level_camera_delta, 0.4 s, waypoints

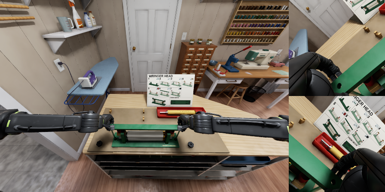R 213 493 308, 0 100 0, 1 0 100, 27, tips 13 18 105, 20 57 105, 5 57 105, -8 34 48, -18 34 44. L -197 494 313, 0 100 0, -1 0 -100, 27, tips 13 -19 105, 20 -58 105, 6 -58 105, -8 -34 48, -18 -34 43. Base. Camera 669, 0 65 76, 100 0 0

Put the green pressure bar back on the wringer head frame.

R500511501500500499486t502521494i498490497m499489496r500500500l500500500 L500512501500500500485t502479494i499510497m499511496r500500500l500500500 B501499500
